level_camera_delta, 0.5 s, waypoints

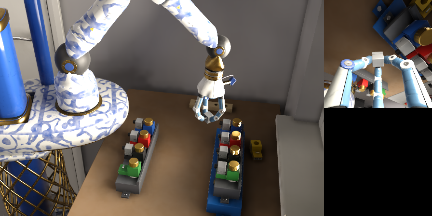R 148 806 1091, -9 99 -7, 6 -7 -100, 24, tips 0 -21 146, 18 10 146, -15 9 145. Base. Camera 1758, 0 58 82, 100 0 0

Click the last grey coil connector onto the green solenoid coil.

R424486420485562504486t500517492i484485490m513490493 B500500500
